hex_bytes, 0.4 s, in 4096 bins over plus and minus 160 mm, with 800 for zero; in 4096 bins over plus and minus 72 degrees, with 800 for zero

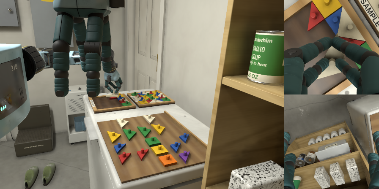R -77 74 307, 0 100 0, -3 0 100, 112, tips 19 -66 131, 19 66 131, -19 66 131, -19 -66 131. L -149 375 1183, 11 91 39, 97 -1 -25, 0, tips 19 7 131, 19 -6 131, -19 -11 132, -19 13 131. Base. Camera 473, 1 32 95, 100 -2 0

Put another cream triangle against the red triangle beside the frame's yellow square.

80080080080080080000080080080080080080080080080080080080099B5549B272E8019C4FF9800800800800800800800800800800800800800800800
